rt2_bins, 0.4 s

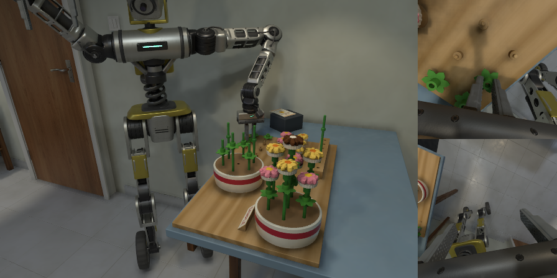R 401 -268 552, 0 0 -100, 0 -100 0, 110. L 190 378 44, 0 0 -100, -10 -99 0, 16. Base. Camera 1354 -16 572, -90 16 -40, 19 98 -4

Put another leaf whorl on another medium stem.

0 128 128 128 128 128 128 0 131 126 143 128 128 128 232 128 128 128
